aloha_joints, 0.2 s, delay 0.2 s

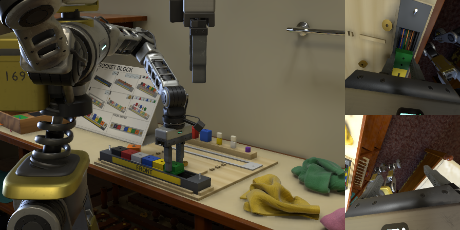R joints -3 115 32 112 -56 104 -145, 312 -345 1229, 0 0 -100, 0 -100 0, 110. L joints 72 70 -112 129 58 -65 25, 275 264 843, 0 0 -100, -68 -73 0, 38. Torso joints 472. Base. Camera 273 -1180 1361, 0 97 -24, 100 0 0
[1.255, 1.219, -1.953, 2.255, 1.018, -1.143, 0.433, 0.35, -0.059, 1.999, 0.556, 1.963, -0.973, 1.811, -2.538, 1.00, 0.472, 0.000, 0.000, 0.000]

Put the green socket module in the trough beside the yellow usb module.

[1.245, 1.213, -1.956, 2.246, 1.008, -1.134, 0.437, 0.45, -0.060, 1.999, 0.556, 1.963, -0.973, 1.811, -2.538, 1.00, 0.472, 0.000, 0.000, 0.000]
